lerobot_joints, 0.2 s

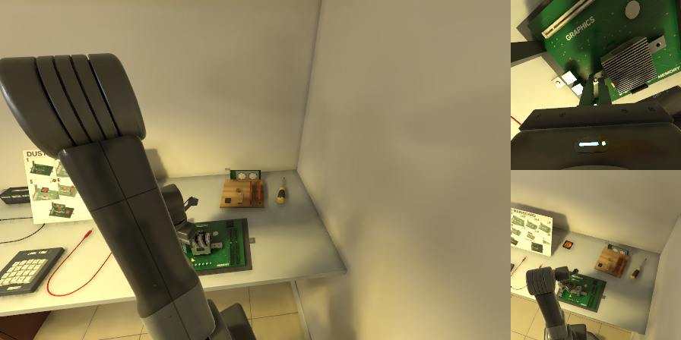R joints -8 25 117 0 37 -124, 383 -23 42, 0 0 -100, -74 -67 0, 8. Torso joints 432. Base. Camera -92 -42 651, 72 -39 -57, -48 -88 0
{"j1.pos": -7.6, "j2.pos": 25.3, "j3.pos": 117.4, "j4.pos": -0.3, "j5.pos": 37.4, "j6.pos": -124.4, "grip.pos": 7, "t1.pos": 431.8, "forward.pos": 0.0, "left.pos": 0.0, "turn_left.pos": 0.0}

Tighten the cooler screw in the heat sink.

{"j1.pos": -7.6, "j2.pos": 25.4, "j3.pos": 117.2, "j4.pos": -0.2, "j5.pos": 37.5, "j6.pos": -117.2, "grip.pos": 5, "t1.pos": 431.7, "forward.pos": 0.0, "left.pos": 0.0, "turn_left.pos": 0.0}
